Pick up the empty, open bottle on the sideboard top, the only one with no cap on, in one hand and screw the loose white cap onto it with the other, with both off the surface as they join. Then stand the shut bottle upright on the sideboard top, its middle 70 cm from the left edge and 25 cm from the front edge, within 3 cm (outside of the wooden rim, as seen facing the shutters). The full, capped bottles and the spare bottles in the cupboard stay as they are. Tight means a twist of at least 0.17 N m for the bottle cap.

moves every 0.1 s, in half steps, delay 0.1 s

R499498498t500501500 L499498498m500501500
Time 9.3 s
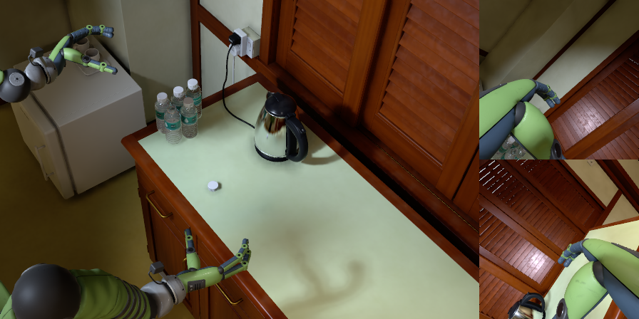C550 R493810449523516596597501477118t515472641i523610644m506610644e430722363 L426753547596518522521506402118t515527641i523390644m506390644e293716479

R495500508t500506502i500494500m500494500 L502500499502500503500t500495502i500506500m500506500
R490504525497500499500t500511502i500488500m500488500 L504502500504500507500t500489502i500512500m500512500
R481510549494500499500t500511504i500488500m500488500 L511506503506500513500t500489502i500512500m500512500
R473514573492500498500t500512501i500488500m500488500 L518510506510500520500t500492503i500512500m500512500
R463520600490498499500t500510500i500488500m500488500 L526512508514500527500t500490500i500512500m500512500
R457524623489498497500t500506498i500488500m500488500 L531516509518500533500i500512500m500512500
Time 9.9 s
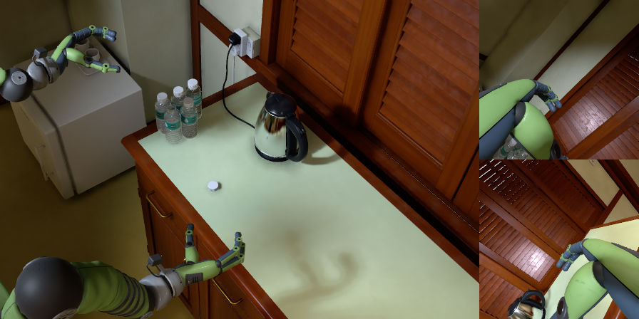C550 R491812457523519596597499477092t515488645i523594644m506595644e431723371 L428754548594525522520511403096t515516645i523406644m506406644e296716481

R450528639487498498500t500504499i500495500m500495500 L537518510519500538500t500495498i500512500m500512500
R447532646485500498500t500505501i500500499m500500499e480522623 L540520511520502540500t500495500i500512500m500512500
R445532650485500498500t500504502i500496500m500498500e471526624 L541520510521502541500t500493499i500512500m500512500
R445532650485500498500t500499497i500498500e465530623 L540520508521502541500t500490499i500505500m500505500
R445530650486498497500t500501498e462534618 L540520508521500541500t500493500i500504500m500504500
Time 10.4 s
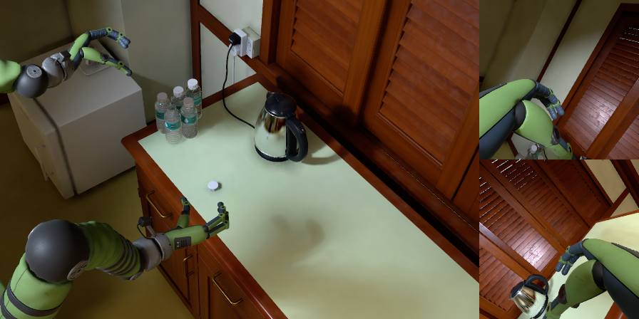C550 R482818484522528593598496478076t515495647i523585644m506586643e427727394 L435759551585545526514528405065t515505645i523425644m506425644e304717486

R446530649485498498500t500499498i500497500 L543520509521500541500t500491501i500502500
R446530649485498498500t500512503i499490499m500496499 L543522509521500541500t500498501i500501500m500501500
R446530649486500500500t500501500i500501500m500499500 L545522508521500541500t500493501i500506499m500503499
R446530649487500498500i500504500m500501500 L543522509521500541500t500497500i500501500m500501500
R446532649486500497500t500495498 L545522508521500541500t500496500
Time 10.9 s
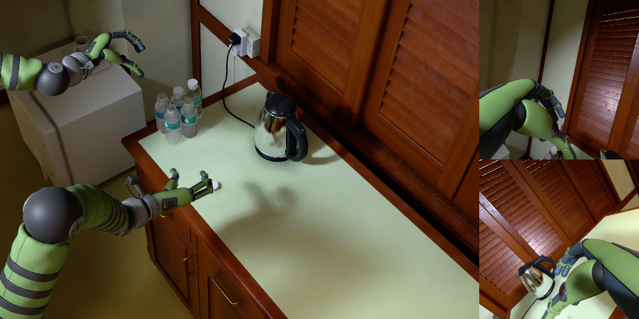C550 R472825511521536591598493480067t515498646i523578643m506583643e421733411 L442764553571562533505542410054t515497646i523428644m506427644e313718490

R446532649486498497500t500502500m500501500 L545522508521502541500t500497500i500499500m500501500
R446532649485498498500t500508502i500495500m500497500 L544524506521502541500i500499500m500499500
R448534648485498498500t500502500i500500501m500500501 L544524506523500540500i500499500
R451542645485498498500t500503501i500498500m500499500 L544524506523500540500m500499500
R455552643485498498500t500498499i500503500m500502500 L545524508523500540500
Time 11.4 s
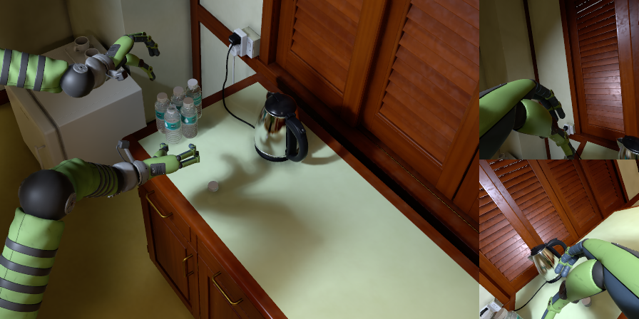C550 R462832541522545587598489481068t515499645i523582644m506583644e412746431 L450770556552574542491554416048t516491646i523428644m506428644e325720494

R463562641487500498500 L545526508521500541500
R470566627487500498500m500501500 L544524506519500538500
R478568608489500497500 L538522505517500534500
R487560581492498498500 L532516502514502527500
R494548558494498499500 L522512501512500519500
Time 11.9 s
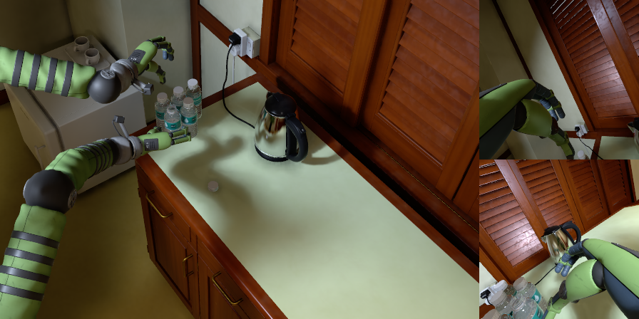C550 R455846570522554581598486483072t515498644i523584644m506585644e405773449 L458776559530579553474561425048t516490646i523428644m506427643e341725497

R497530537 L513506499507500512500
R499516517 L508502497504500507500
hold
R500500500500500500500
R499498498
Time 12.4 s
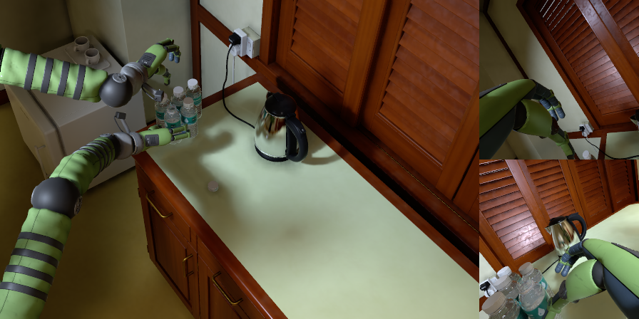C550 R454851576521555581598485484072t515498644i523584644m506585644e405780452 L460778559524579556469561427048t516490646i523428644m506427643e344726497

hold
hold
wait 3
R500494496 L499496494
hold
hold
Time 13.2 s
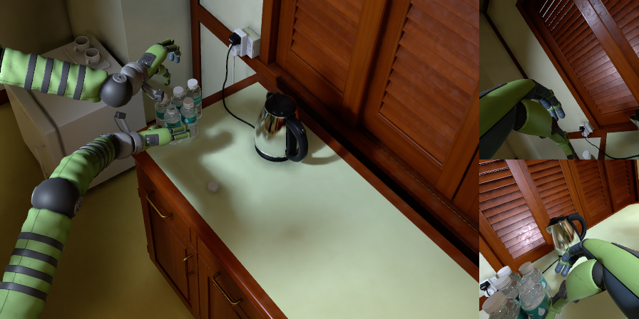C550 R454851576521555580598485484072t515498644i523584644m506585644e405780452 L460778559524579556469561427048t516490646i523428644m506427643e344726497

R500496496
L500496496
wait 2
R498510513
R498522532499502498500
R497536549
R497540556
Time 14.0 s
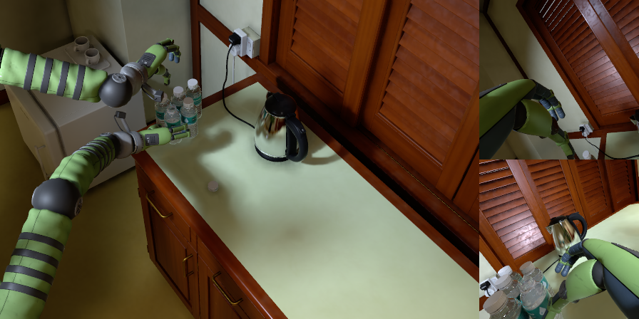C550 R454853579522556580598485484072t515498644i523584644m506585644e405787454 L460777559524579556469561427048t516490646i523428644m506427643e344726497

R498538553
R498532546
R497524537
R499518524
hold
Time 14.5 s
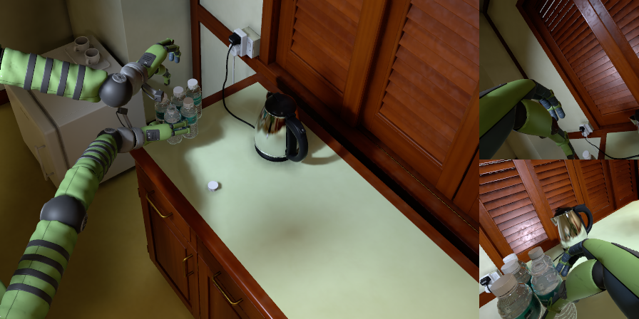C550 R453860588523556580597485483072t515498644i523584644m506585644e404805457 L460777559524579556469561427048t516490646i523428644m506427643e344726497

R499504503
R500500500502500499500
R499498498
hold
hold
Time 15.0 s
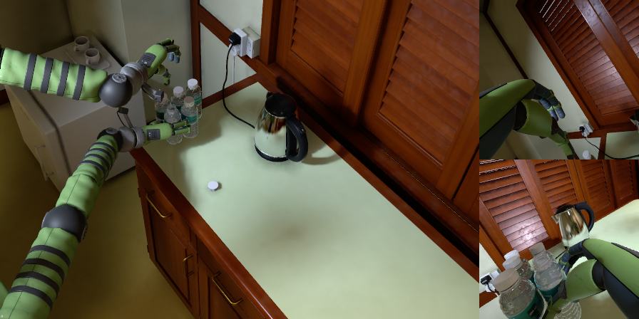C550 R453861591523556580597484483072t515498644i523584644m506585644e403814458 L460777559524579556469561427048t516490646i523428644m506427643e344726497

Rt500503500i500497500m500497500
Rt500508501i500492500m500492500
Rt500512502i500488500m500488500
Rt500512501i500488500m500488500
Rt500504501i500498500m500500499
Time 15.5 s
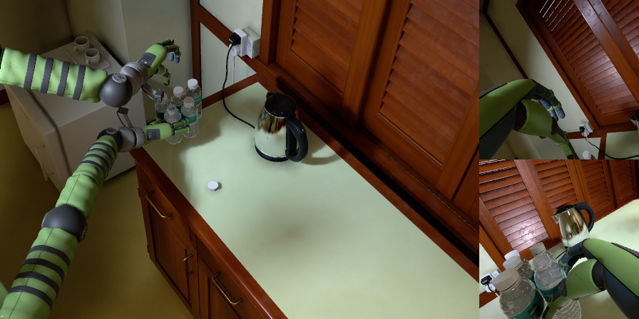C550 R453861591523555580597484483058t515504646i523578644m506577644e403814458 L460777559524579556469561427048t516490646i523428644m506427643e344726497

Rt500514502i499493498m500498498
Rt500523503i498486496m500494497
Rt501526502i498482495m500491497
Rt501525501i499480495m500489497
Rt502521500i499480495m500488497
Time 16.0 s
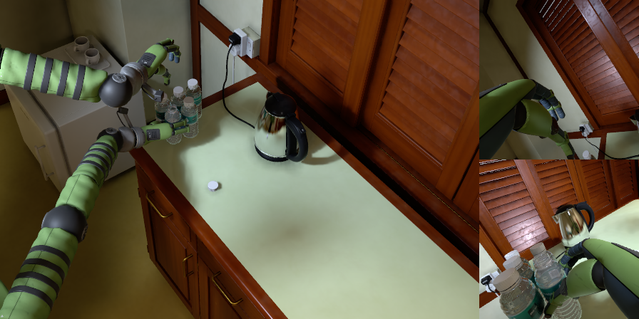C550 R453861591523555580597484483050t515513648i523578644m506577643e403814458 L460777559524579556469561427048t516490646i523428644m506427643e344726497

hold
hold
hold
R500488486
R501480471
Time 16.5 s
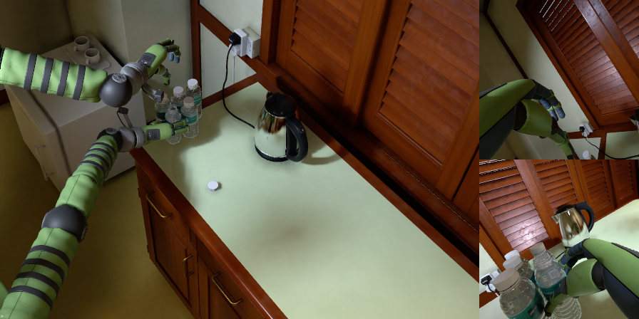C550 R453861591523555580597484483048t515513648i523576644m506576643e403813458 L460777559524579556469561427048t516490646i523428644m506427643e344726497

R502464450 L502506496
R504454431e507348481 L506514494498500501500
R519446408500498496500 L511528491495500503500
R537446390496494490500 L517542489493500504500
R562456379495490480500 L525560484490500504500
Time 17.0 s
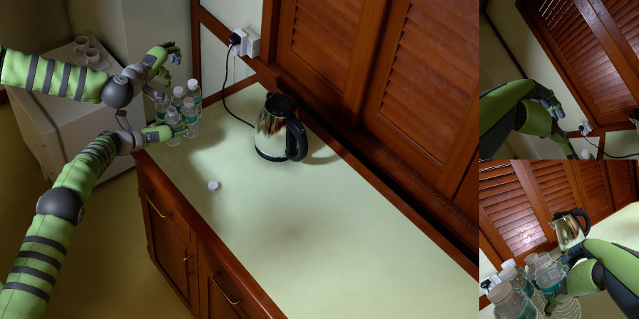C550 R454854580523555581597483484048t515513648i523576644m506576643e404784454 L461780558524580555469560426048t516490646i523428644m506427643e346727498

R582470378490486473500 L533578482489500505500
R597484383489484467500 L540598477485500507500
R606490387488482462500m500490497 L546614476482500509500
R610492389490480461500 L551626473480500510500
R609492390490480461500 L553632472479500508500
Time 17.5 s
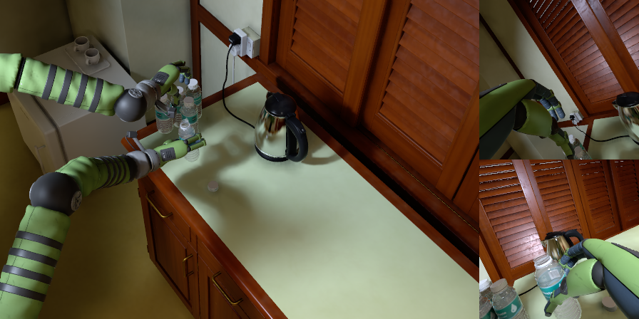C550 R470849560526554580594466493048t515513648i523576644m506576643e409769447 L467796555521585549467553422048t516490646i523428644m506427643e354732500

R607492391490480461500 L553634472479500508500
R607494391490480461500 L553636472479500508500
R608494393490480461500 L552636475477500509500
R608494393488478462500e567500468 L551638473476500510500
R608494393490480461500m499491498 L546638476474500511500
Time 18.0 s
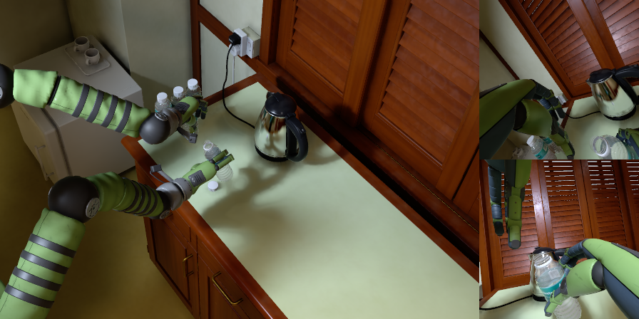C550 R494848537530552580579440510048t515513648i523576644m506576643e424764439 L478826549514593534464537414048t516490646i523428644m506427643e373747503

R608494393490480461500 L542640476470500512500
R599494401491482463500 L535642481465500515500
R587494413492484468500 L529642482460502515500
R567494430494486475500 L523632484460502515500
R550494448496490482500e534516486 L516616488463500513500
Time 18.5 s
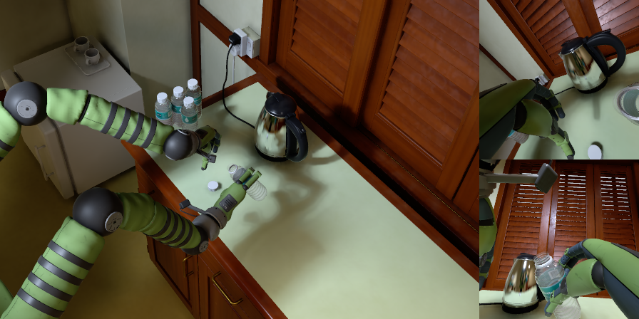C550 R514847518532550580560424523048t515514648i523577644m506576644e436766433 L486854544504599512461513409048t516490646i523428644m506427643e384765509

R529496468 L513592490471500511500
R516498483499496494500 L509568492477500509500
L504542495
hold
L499506498
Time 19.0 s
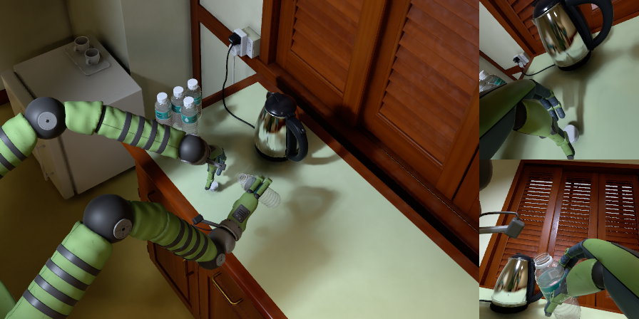C550 R519847513532549581554420527048t515514648i523577644m506576644e438767432 L488870541497600495461494408048t516490646i523428644m506427643e388777512

hold
hold
R499498498
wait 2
Rt502519500m500491498
L498498501
hold
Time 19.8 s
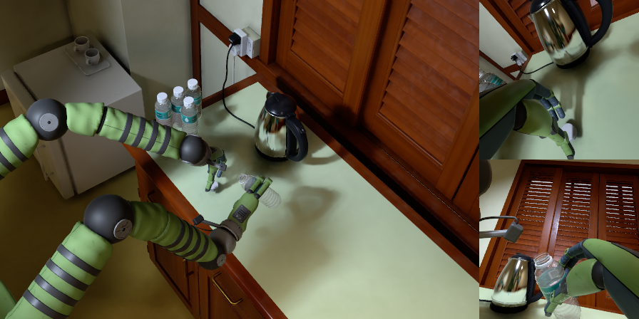C550 R520847512532549581554420527048t515513647i523577644m506576644e438767432 L488871541497600495461494408048t516490646i523428644m506427643e389778512

hold
L497498499
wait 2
L499500498t499499500
L499504498t499495501i500503500m500501500
L500508500t500499500i500501500m501500500
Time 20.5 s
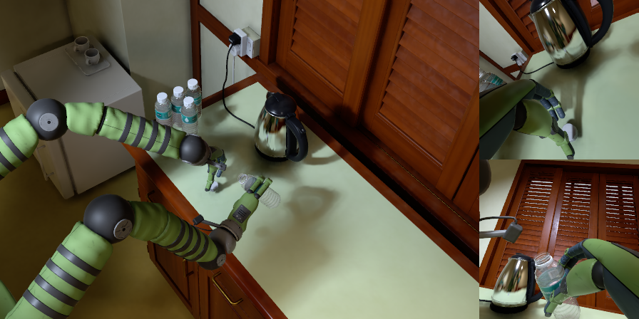C550 R519847512532549581554420527048t515513647i523577644m506576644e438767432 L488871542497600495461494408046t515489646i523428644m506428643e389778512

L500512500m500501500
L502512499499500498500m500501500
L502512499t500501500
L502512499
L499512498
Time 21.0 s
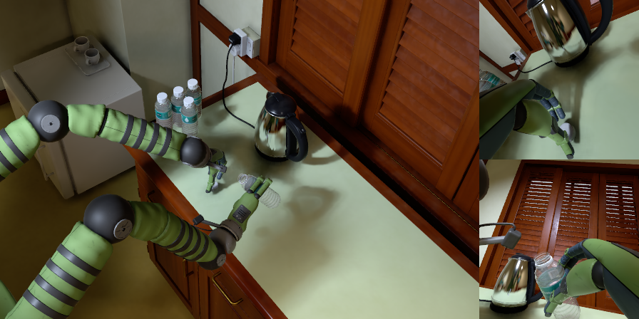C550 R520847512532549581554420527048t515513647i523577644m506576644e438767432 L488874542498600494461494408045t515489646i523429644m506429643e389779512

L499512498
L497512499
L499512498
L497512499
L499512498
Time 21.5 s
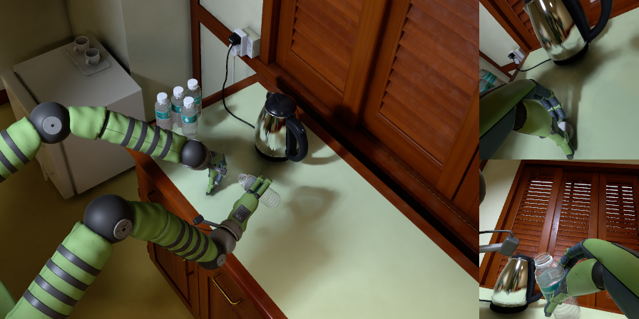C550 R519847512532549581554420527048t515513647i523577644m506576644e438767432 L488877542498600494461494408046t515490646i523429644m506429643e390781512

L499512498
L499498498
Rt501518500i498482496m500492498
hold
hold
Li500499501
